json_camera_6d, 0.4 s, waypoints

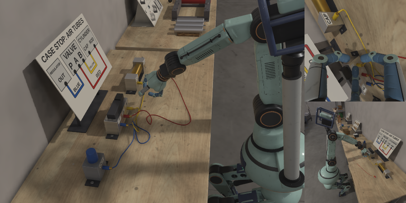R -33 -43 1296, -49 43 76, 19 90 -38, 28, tips 0 -22 132, 19 11 132, -19 11 133. Base. Camera 856, -6 -79 -61
{"arm": {"position": [-0.033, -0.043, 1.296], "rotation": [0.849, 0.040, 0.527, 0.194, 0.904, -0.381], "gripper": 0.028, "thumb": [0.000, -0.022, 0.132], "index": [0.019, 0.011, 0.132], "middle": [-0.019, 0.011, 0.133]}, "base": [0.000, 0.000, 0.000]}

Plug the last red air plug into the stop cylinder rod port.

{"arm": {"position": [-0.023, -0.068, 1.327], "rotation": [0.812, 0.556, 0.178, -0.381, 0.736, -0.559], "gripper": 0.028, "thumb": [0.000, -0.022, 0.132], "index": [0.019, 0.012, 0.132], "middle": [-0.019, 0.011, 0.133]}, "base": [0.000, 0.000, 0.000]}
